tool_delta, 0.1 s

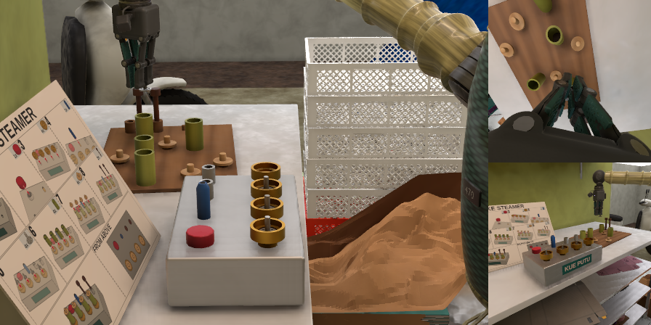R -219 415 1598, -1 100 1, -87 -1 48, 7. Camera 581, -1 35 94, 100 2 0

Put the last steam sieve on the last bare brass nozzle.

R532445499501501505499
